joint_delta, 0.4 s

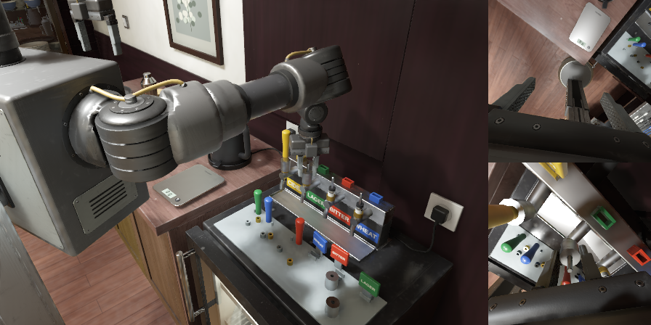R joints 93 26 -119 66 -65 14 -80, 626 -315 173, 0 0 -100, 53 -85 0, 32. L joints 170 15 -144 121 -32 54 -173, 384 186 559, 0 0 -100, 0 -100 0, 110. Torso joints 938. Base. Camera -228 -616 766, 72 45 -53, 50 -86 -4

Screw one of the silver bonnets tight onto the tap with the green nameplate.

R462513599479435444881496 L500500500501500500500500
